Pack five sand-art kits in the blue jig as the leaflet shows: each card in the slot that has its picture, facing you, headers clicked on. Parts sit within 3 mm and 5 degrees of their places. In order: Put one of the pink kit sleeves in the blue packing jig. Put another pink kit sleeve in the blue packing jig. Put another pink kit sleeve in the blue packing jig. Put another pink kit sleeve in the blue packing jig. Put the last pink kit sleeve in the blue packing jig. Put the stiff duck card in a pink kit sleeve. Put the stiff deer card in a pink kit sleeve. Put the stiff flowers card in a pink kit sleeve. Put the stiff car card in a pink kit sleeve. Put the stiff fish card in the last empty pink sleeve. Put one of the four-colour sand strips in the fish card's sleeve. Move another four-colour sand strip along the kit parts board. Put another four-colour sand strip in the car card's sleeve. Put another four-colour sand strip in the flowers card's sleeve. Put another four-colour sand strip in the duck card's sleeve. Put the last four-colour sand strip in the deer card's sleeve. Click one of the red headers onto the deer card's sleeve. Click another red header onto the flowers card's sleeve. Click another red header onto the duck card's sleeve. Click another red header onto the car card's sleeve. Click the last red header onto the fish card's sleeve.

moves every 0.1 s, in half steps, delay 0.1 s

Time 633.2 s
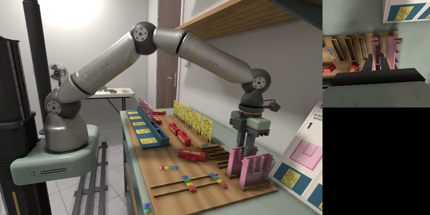C515 R572568371501600500531500405017e488480392

hold
R500496500
R500480500
R496460505500504500500
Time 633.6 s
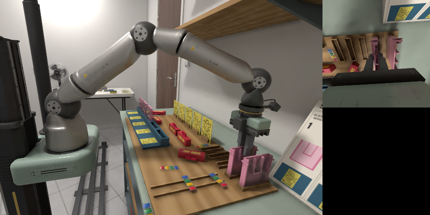C515 R572566371500600500531500405016e488479392

R479450523500512500500
R460448545498522501500
R441452564498534501500
R428460577500542500500
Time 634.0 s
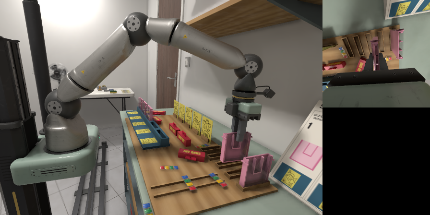C515 R565556378501600500519500402016e482472395

R420470587501546502500
R417480589501548502500
R417488589500548500500
R417492589500548500500
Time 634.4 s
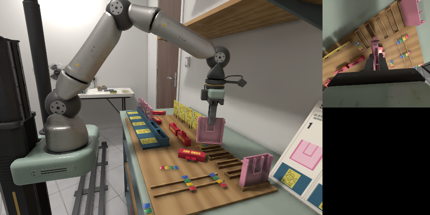C515 R548551397501600500483500401016e466459406

R418496591501548502500
R416498592501548502500
R417500589501548502500
R417500589501548502500
